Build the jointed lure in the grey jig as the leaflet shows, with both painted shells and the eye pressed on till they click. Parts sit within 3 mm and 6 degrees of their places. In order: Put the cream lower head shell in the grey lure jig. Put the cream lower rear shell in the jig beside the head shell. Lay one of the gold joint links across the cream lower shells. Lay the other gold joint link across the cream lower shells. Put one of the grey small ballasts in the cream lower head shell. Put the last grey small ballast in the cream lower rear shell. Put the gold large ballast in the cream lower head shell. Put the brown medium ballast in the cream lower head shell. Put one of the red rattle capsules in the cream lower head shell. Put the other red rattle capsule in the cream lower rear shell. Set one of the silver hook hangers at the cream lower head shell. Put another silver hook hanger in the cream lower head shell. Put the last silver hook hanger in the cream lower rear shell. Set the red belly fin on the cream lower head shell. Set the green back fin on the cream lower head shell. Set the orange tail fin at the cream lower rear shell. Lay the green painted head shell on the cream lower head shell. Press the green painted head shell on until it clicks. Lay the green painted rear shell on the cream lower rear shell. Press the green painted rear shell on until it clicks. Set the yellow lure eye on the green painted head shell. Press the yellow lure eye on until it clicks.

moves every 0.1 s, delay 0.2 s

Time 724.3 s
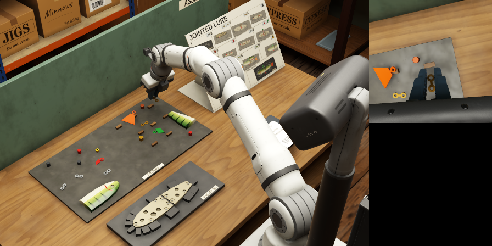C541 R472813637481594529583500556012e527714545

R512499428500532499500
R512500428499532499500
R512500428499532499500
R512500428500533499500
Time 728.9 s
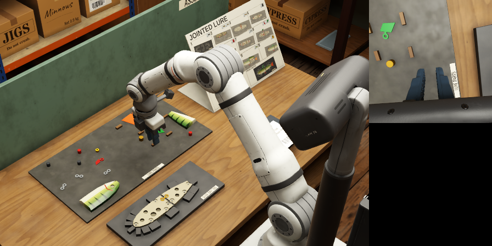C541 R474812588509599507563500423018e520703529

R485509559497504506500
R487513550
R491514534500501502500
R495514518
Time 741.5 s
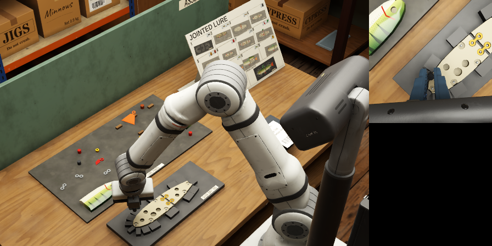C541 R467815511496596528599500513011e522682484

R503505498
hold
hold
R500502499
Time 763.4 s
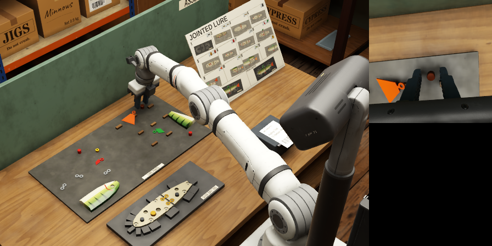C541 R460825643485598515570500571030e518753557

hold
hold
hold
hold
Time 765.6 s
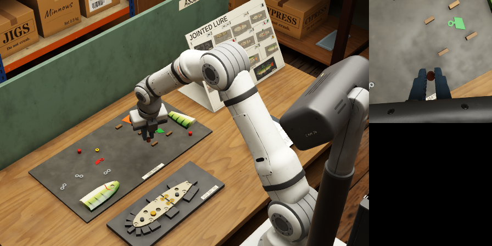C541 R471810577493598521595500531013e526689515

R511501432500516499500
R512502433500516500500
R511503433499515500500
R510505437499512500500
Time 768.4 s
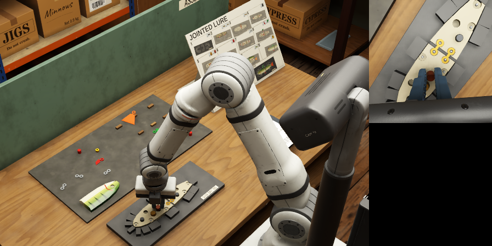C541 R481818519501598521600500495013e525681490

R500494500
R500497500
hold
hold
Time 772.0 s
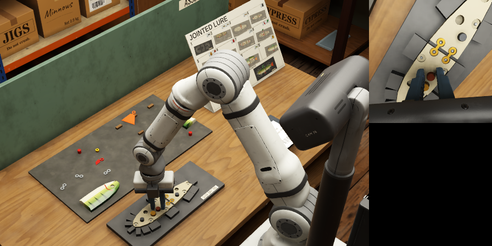C541 R481820520507600498600493494019e523683497

R469483530500492501500
R458488541501485501500
R451492548502480502500
R448495550502478502500
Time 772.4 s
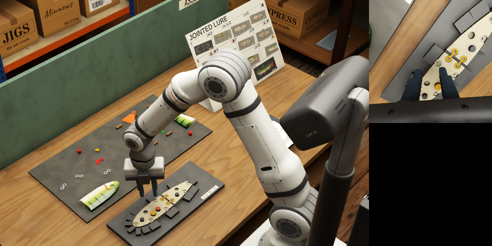C541 R469813530506600500600494506028e521685500

R448497550502478503500
R448499549502478503500
R447500549502477503500
R447501550502477503500
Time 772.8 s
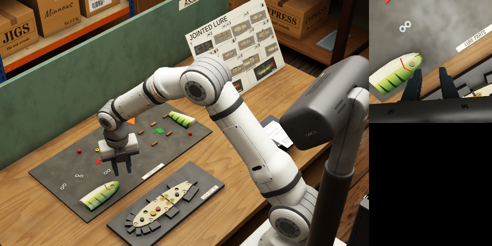C541 R448811551503600503593496536028e511697510

R447503550501478503500
R447505549501478504500
R452508545501482503500
R459511538501489502500
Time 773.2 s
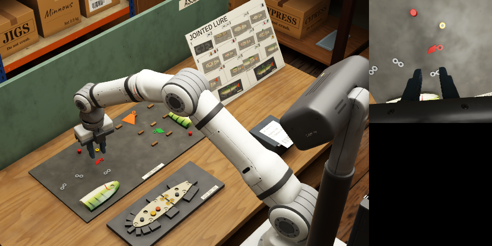C541 R426812571498600505577499564028e499717521

R470513527501495502500
R482514516
R493510507
R498505502500500500500
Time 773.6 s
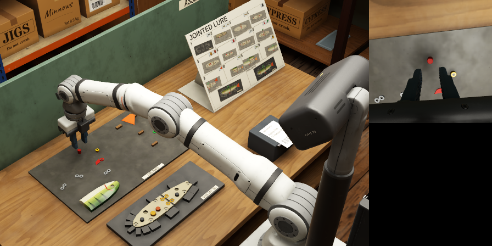C541 R413817583495600505570500572028e491741528

hold
hold
hold
hold
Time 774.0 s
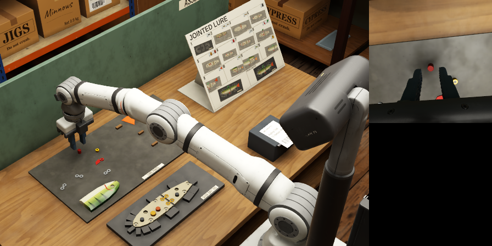C541 R413819583495600505570500572028e491744528

R500506500
R500512500
R500515500
R500512500
R500508500
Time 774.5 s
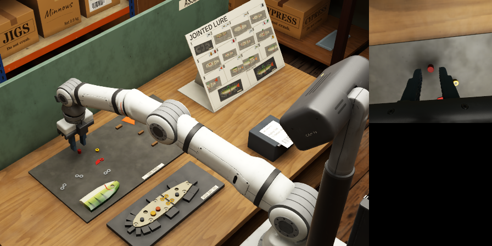C541 R413822583495600505570500572028e491745528

R500505500
hold
hold
R500499500500500500480
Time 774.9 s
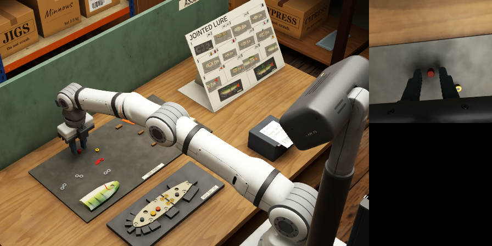C541 R413825583495600505570500572028e490747529

hold
R500500500
hold
hold
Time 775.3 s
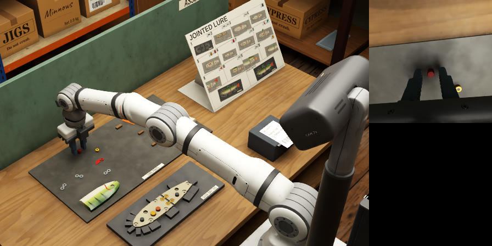C541 R412825583495600505570500572018e490747529

hold
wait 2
R500493500
R501484499
R507475492
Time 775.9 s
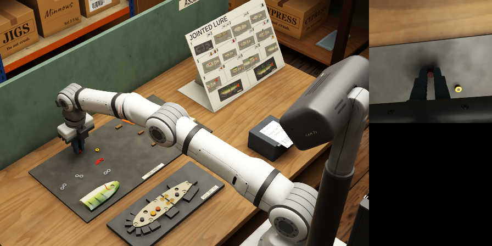C541 R412825583495600505570500572011e490747529

R516472482
R526475469
R535481460500499500500
R541488453
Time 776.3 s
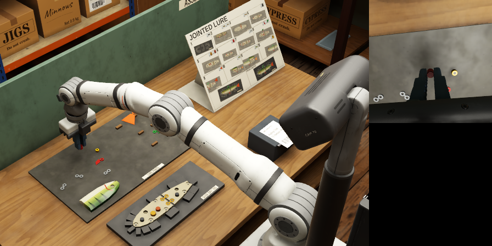C541 R418815577495600505570500571011e495727524

R545493449
R547497446
R547499445
R547500446
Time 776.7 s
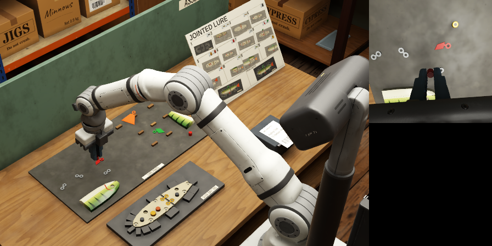C541 R436811557495600505569500572011e507702512

R547501446
R547502446500499499500
R546504447
R541506453
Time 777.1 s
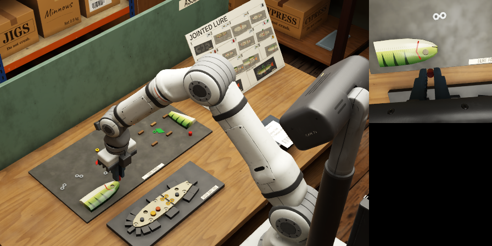C541 R455811535495600506569500572011e518687500

R535508460499500500500
R525510471
R515510483
R506507493
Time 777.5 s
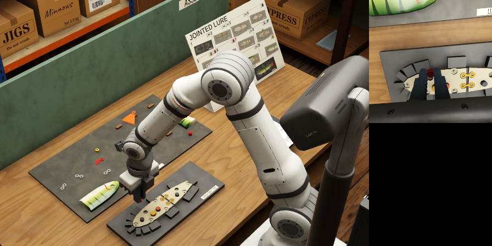C541 R470814518494600505569500573011e525681492

R502503498
hold
R500500500
hold
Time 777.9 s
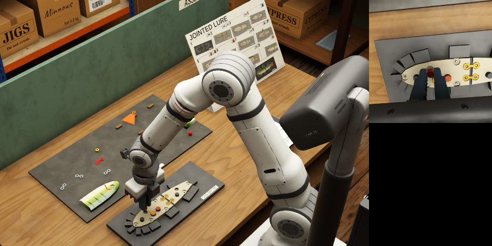C541 R472816516495600505569500573011e525681492

hold
R500505500
R499509499
R499509499
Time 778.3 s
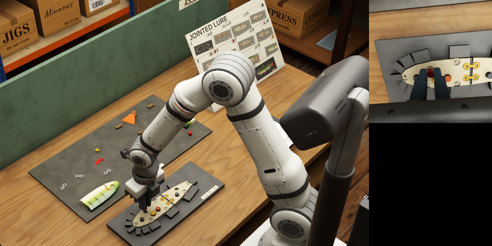C541 R472817516495600505569500573011e525682492

R500505500
R501504500
R500505500
R500506500
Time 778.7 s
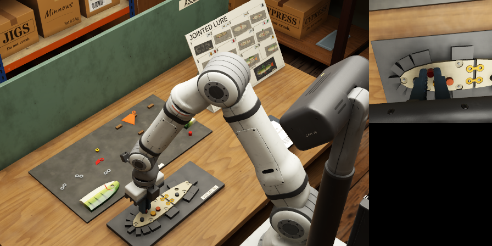C541 R472819516495600505569500573011e522683493

R500504500
hold
hold
R500501500500500500506
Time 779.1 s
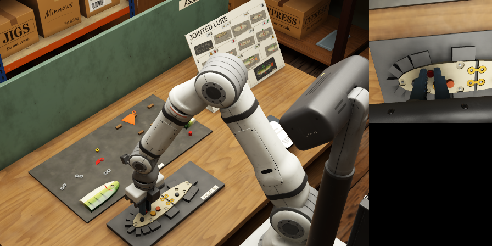C541 R472821516495600505569500573011e521684494

hold
hold
hold
R500495500
R501488501
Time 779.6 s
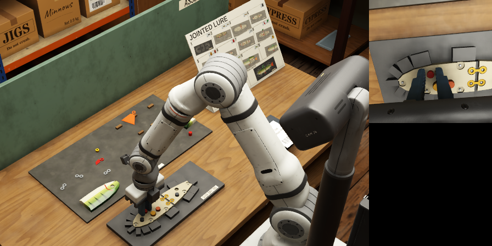C541 R472821516495600505569500573017e521684494

R504483511500500500511
R510481526
R516483543499502499500
R522488557499503499500
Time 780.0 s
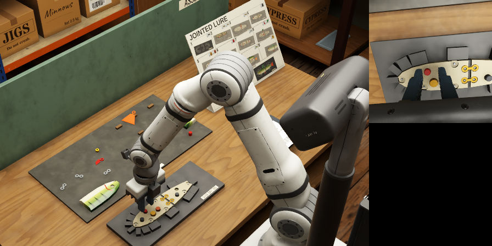C541 R473816521495600505569500573028e526681494

R525493565499504499500
R526496568499504499500
R526498568499503498500
R526499568499503498500
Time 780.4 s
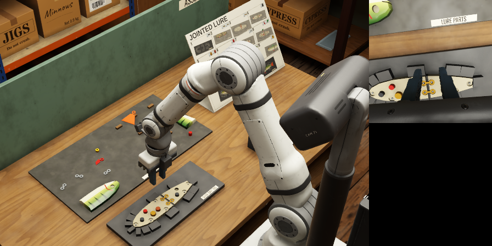C541 R483812546496600503572501569028e532682505

R526500568499504498500
R526501568499504498500
R526502568499504498500
R526504568500504499500
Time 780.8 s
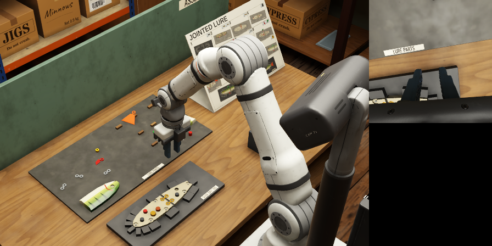C541 R493812574498600501575501566028e535688520

R524507563500503499500
R520511554500502499500
R514513540
R508514523
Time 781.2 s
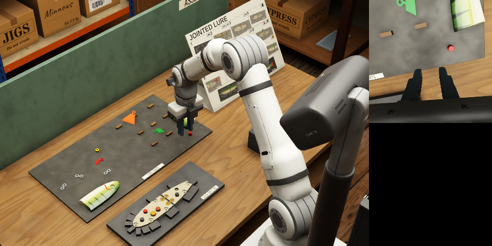C541 R503814600500600500578500562028e538697535

R504510510
R501505503
hold
hold
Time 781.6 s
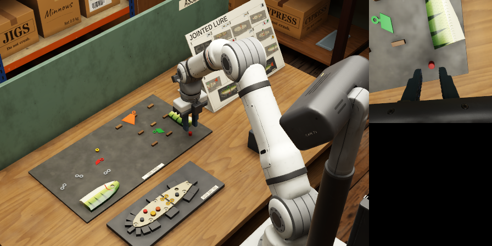C541 R505819606500600500578500562028e538702540

R500507501
R500514502
R500516501
R500512500
R500507500
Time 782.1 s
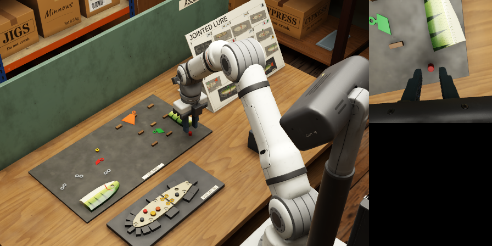C541 R505822606500600500578500562028e537704542

R500505500
hold
hold
R500500500500500500480
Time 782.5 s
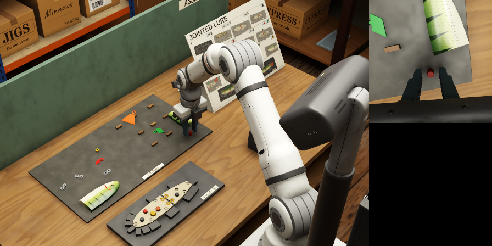C541 R505825606500600500578500562028e536705543

hold
hold
hold
hold
